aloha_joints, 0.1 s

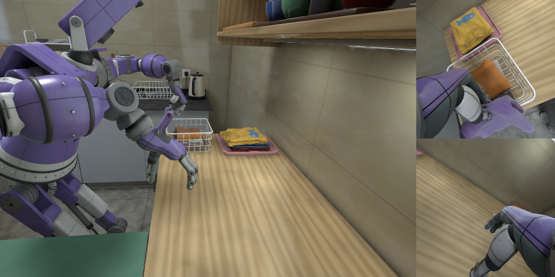R joints 78 96 -51 141 63 -64 56, 395 -310 203, 0 0 -100, 100 -5 0, 83, tips 15 -2 125, 21 96 126, 4 96 126, -13 96 122. L joints 130 91 -102 126 84 -85 47, 345 345 173, -47 -9 -88, -86 -17 47, 3, tips 9 -31 125, 22 -48 125, 8 -51 126, -13 -49 123. Torso joints 426. Base. Camera 451 -825 528, 6 92 -38, 100 -5 4
[2.274, 1.583, -1.789, 2.207, 1.473, -1.488, 0.825, 0.04, 0.009, -0.031, 0.125, 0.022, -0.048, 0.125, 0.008, -0.051, 0.126, -0.013, -0.049, 0.123, 1.358, 1.683, -0.890, 2.454, 1.102, -1.116, 0.976, 0.86, 0.015, -0.002, 0.125, 0.021, 0.096, 0.126, 0.004, 0.096, 0.126, -0.013, 0.096, 0.122, 0.426, 0.000, 0.000, 0.000]

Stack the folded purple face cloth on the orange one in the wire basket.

[2.250, 1.544, -1.795, 2.156, 1.449, -1.447, 0.813, 0.00, 0.021, -0.077, 0.101, 0.018, -0.025, 0.112, 0.005, -0.038, 0.118, -0.013, -0.048, 0.122, 1.358, 1.682, -0.890, 2.454, 1.102, -1.116, 0.976, 0.86, 0.015, -0.001, 0.125, 0.021, 0.095, 0.126, 0.004, 0.096, 0.126, -0.013, 0.096, 0.122, 0.426, 0.000, 0.000, 0.000]
